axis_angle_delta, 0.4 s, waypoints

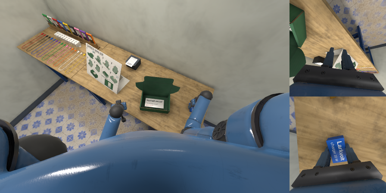R 373 -447 18, 0 0 -100, 14 99 0, 47. L 409 150 129, 55 6 -83, -11 99 0, 27. Base. Camera 92 -5 879, 44 -4 -90, -8 -100 0

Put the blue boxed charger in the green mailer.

right position: 0.0 0.0 0.5; rotation: -0.45 0.89 0.10 0.3; gripper: 4.1
left position: 0.1 0.0 0.0; rotation: -0.25 -0.27 0.93 0.9
base: 0.0 0.0 0.1
